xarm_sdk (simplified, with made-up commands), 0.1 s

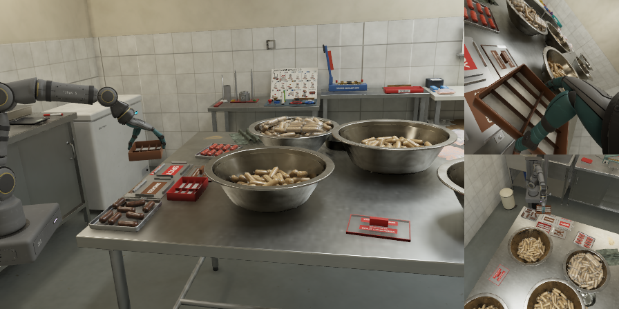R 519 150 1045, 1 0 -100, 100 1 1, 81, tips 13 -20 98, 18 97 100, 4 96 102. Base. Camera 708 -1222 1433, 7 95 -30, 99 -9 -6
arm.set_servo_cartesian([519.3, 150.4, 1045.2, 179.6, 0.2, 90.4])
arm.set_gripper_position(850)
arm.move_thumb(13.2, -20.3, 98.1)
arm.move_index(18.0, 96.9, 99.8)
arm.move_middle(3.6, 95.9, 102.0)
base.move(0.0, 0.0, 0.0)

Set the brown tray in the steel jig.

arm.set_servo_cartesian([520.0, 151.0, 1044.9, 179.7, 0.2, 90.3])
arm.move_thumb(11.5, -14.9, 100.2)
arm.move_index(17.4, 88.6, 103.0)
arm.move_middle(3.8, 89.8, 103.5)
base.move(-9.0, 52.0, -3.9)
